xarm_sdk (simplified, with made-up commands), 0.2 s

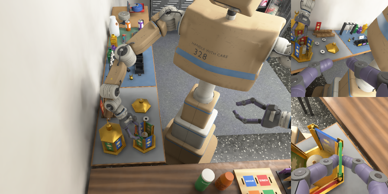R 482 -189 145, 2 64 -77, 100 -2 2, 0, tips 0 -6 145, 0 8 146. L 289 185 444, -10 -93 -36, -92 -5 39, 20, tips 0 18 146, 0 -18 146. Base. Camera 886 114 1074, -54 -35 -77, -53 85 0
right.set_servo_cartesian([481.9, -189.5, 145.4, 178.6, -40.1, 90.0])
right.set_gripper_position(0)
right.move_thumb(0.0, -6.3, 145.1)
right.move_index(0.0, 7.8, 145.7)
left.set_servo_cartesian([289.1, 184.8, 443.7, 132.2, -58.1, -44.0])
left.set_gripper_position(133)
left.move_thumb(0.0, 18.3, 145.8)
left.move_index(0.0, -18.0, 146.5)
base.move(0.0, 0.0, 0.0)

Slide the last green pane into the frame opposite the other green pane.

right.set_servo_cartesian([483.5, -189.4, 133.4, 178.2, -39.9, 90.0])
right.move_thumb(0.0, 12.5, 134.0)
right.move_index(0.0, -20.4, 127.5)
left.set_servo_cartesian([289.0, 184.9, 443.6, 132.2, -58.1, -43.9])
left.set_gripper_position(131)
left.move_thumb(0.0, 18.9, 145.7)
left.move_index(0.0, -18.6, 146.7)
